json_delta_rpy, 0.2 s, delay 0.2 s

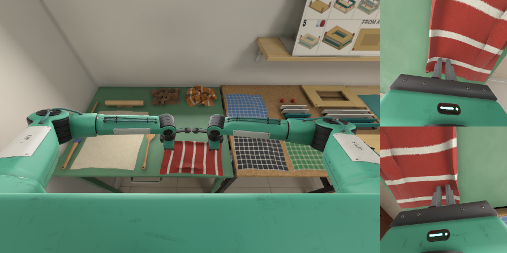R 482 -113 794, 0 0 -100, 100 -1 0, 11. L 485 99 794, 0 0 -100, -100 0 0, 9. Base. Head 0 55. Camera 127 0 1506, 57 0 -82, 0 -100 0

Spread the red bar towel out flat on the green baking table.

{"right": {"position": {"x": -2.0, "y": 0.0, "z": 0.1}}, "left": {"position": {"x": -1.2, "y": 0.0, "z": 0.9}, "rotation": {"roll": 0.1, "pitch": -0.1, "yaw": 0.0}, "grip": 0.11}}
